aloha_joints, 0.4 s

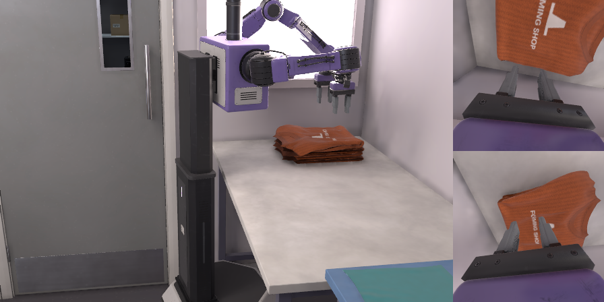R joints 98 21 76 86 -54 -95 13, 528 -39 223, 2 0 -100, -98 18 -2, 42. L joints 134 -9 4 86 19 -55 101, 566 163 222, 2 0 -100, -98 19 -2, 42. Torso joints 837. Base. Camera -668 -1877 744, 33 89 -31, 94 -34 1
[2.347, -0.165, 0.077, 1.494, 0.328, -0.959, 1.757, 0.45, 1.715, 0.363, 1.332, 1.499, -0.942, -1.655, 0.223, 0.45, 0.837, 0.000, 0.000, 0.000]

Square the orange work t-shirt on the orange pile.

[2.516, -0.150, 0.098, 1.772, 0.307, -0.845, 1.704, 0.51, 1.769, 0.415, 1.321, 1.728, -0.934, -1.638, 0.383, 0.49, 0.836, 0.000, 0.000, 0.000]
